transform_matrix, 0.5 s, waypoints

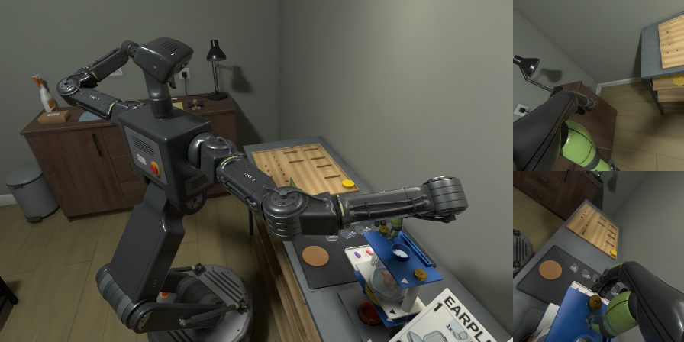R 197 -660 277, 2 4 -100, 67 74 4, 32, tips 15 23 124, 24 71 125, 7 71 126, -10 41 66, -21 40 59. L 312 482 386, 0 0 -100, -100 0 0, 96, tips 15 12 123, 21 -106 124, 4 -106 125, -13 -107 122, -28 -104 102. Base. Camera -415 -793 815, 61 57 -55, 67 -74 -3
right matrix: -0.744 0.668 0.024 0.197 0.668 0.743 0.038 -0.660 0.008 0.044 -0.999 0.277; gripper: 0.032; thumb: 0.015 0.023 0.124; index: 0.024 0.071 0.125; middle: 0.007 0.071 0.126; ring: -0.010 0.041 0.066; little: -0.021 0.040 0.059
left matrix: 0.000 -1.000 0.001 0.312 -1.000 0.000 0.000 0.482 0.000 -0.001 -1.000 0.386; gripper: 0.096; thumb: 0.015 0.012 0.123; index: 0.021 -0.106 0.124; middle: 0.004 -0.106 0.125; ring: -0.013 -0.107 0.122; little: -0.028 -0.104 0.102
base: 0.000 0.000 0.000

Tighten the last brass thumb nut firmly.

right matrix: -0.767 0.642 0.014 0.195 0.642 0.766 0.032 -0.660 0.010 0.033 -0.999 0.276; middle: 0.007 0.071 0.125; ring: -0.010 0.041 0.065
left matrix: 0.000 -1.000 0.000 0.311 -1.000 0.000 -0.001 0.482 0.001 0.000 -1.000 0.386
